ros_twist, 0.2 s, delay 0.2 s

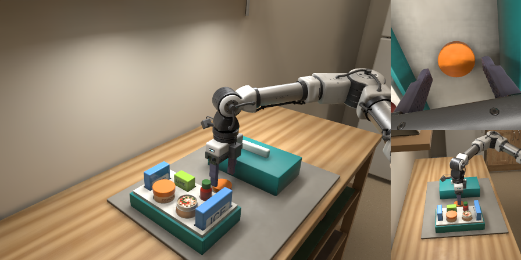R 702 33 914, 0 0 -100, 8 -100 0, 71. Base. Camera 229 606 1413, 64 -63 -43, -69 -72 1

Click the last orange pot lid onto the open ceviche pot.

twist: {linear: {x: 0.004, y: -0.002, z: -0.051}, angular: {x: 0.00, y: 0.00, z: 0.00}}
gripper: {position: 0.071}
cmd_vel: {linear: {x: 0.000, y: 0.000}, angular: {z: 0.00}}
